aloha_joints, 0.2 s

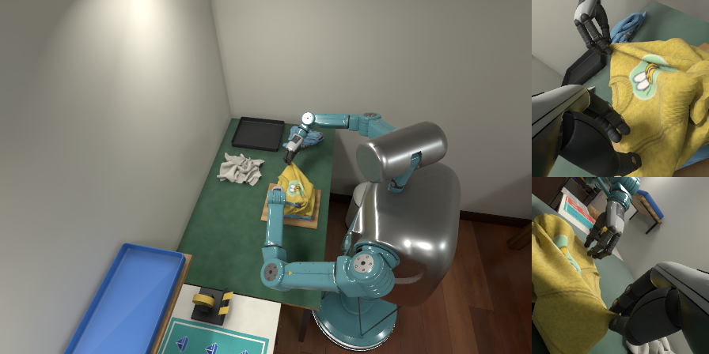R joints 53 56 -52 71 128 -64 -85, 518 -296 100, 10 36 -93, 25 89 37, 0, tips 13 45 122, 21 54 126, 5 49 122. L joints 62 14 -71 92 50 -60 8, 472 -66 79, 1 -2 -100, -46 89 -2, 26, tips 15 -26 125, 21 -67 126, 4 -67 125. Torso joints 298. Base. Camera 164 594 1195, 30 -54 -78, -90 -43 -5
[1.075, 0.252, -1.247, 1.609, 0.875, -1.048, 0.137, 0.27, 0.015, -0.026, 0.125, 0.021, -0.067, 0.126, 0.004, -0.067, 0.125, 0.918, 0.980, -0.914, 1.244, 2.240, -1.121, -1.491, 0.00, 0.013, 0.045, 0.122, 0.021, 0.054, 0.126, 0.005, 0.049, 0.122, 0.298, 0.000, 0.000, 0.000]

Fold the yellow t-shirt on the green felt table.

[1.073, 0.252, -1.248, 1.606, 0.873, -1.044, 0.135, 0.27, 0.015, -0.026, 0.125, 0.021, -0.068, 0.126, 0.004, -0.068, 0.125, 0.918, 0.980, -0.914, 1.244, 2.240, -1.121, -1.491, 0.00, 0.019, 0.073, 0.107, 0.019, 0.030, 0.113, 0.005, 0.043, 0.119, 0.298, 0.000, 0.000, 0.000]
